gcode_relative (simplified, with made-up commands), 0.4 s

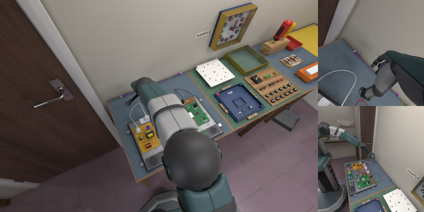R -43 710 93, 9 3 -100, -25 97 1, 46, tips 14 5 122, 15 89 123, 6 44 74. Base. Head 77 58. Camera -46 240 742, 12 51 -85, 98 -22 0

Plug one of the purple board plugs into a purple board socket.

G91 G1 X0.0 Y0.0 Z0.0 A0.0 B0.0 C0.0 S46.4
M100 (base) -66.4 0.5 -1.0
